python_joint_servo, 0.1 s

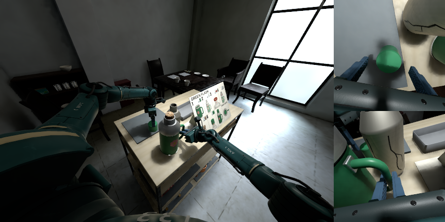R joints 62 -11 -85 38 -65 24 -58, 564 235 947, 26 83 -49, 95 -30 -1, 14. L joints 87 52 -109 59 100 -71 -38, 542 451 954, 0 0 -100, -69 -73 0, 96. Torso joints 501. Base. Head 33 35. Camera 103 48 1446, 69 45 -58, 55 -84 0
right.servo_j([1.085, -0.192, -1.491, 0.664, -1.127, 0.427, -1.018])
right.gripper.move(0.014)
left.servo_j([1.516, 0.900, -1.902, 1.023, 1.742, -1.236, -0.656])
left.gripper.move(0.096)
torso.move(0.501)
base.move(0.000, 0.000, 0.000)
head.move(0.577, 0.613)

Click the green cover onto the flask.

right.servo_j([1.084, -0.193, -1.490, 0.663, -1.126, 0.426, -1.019])
right.gripper.move(0.000)
left.servo_j([1.511, 0.900, -1.902, 1.024, 1.734, -1.223, -0.637])
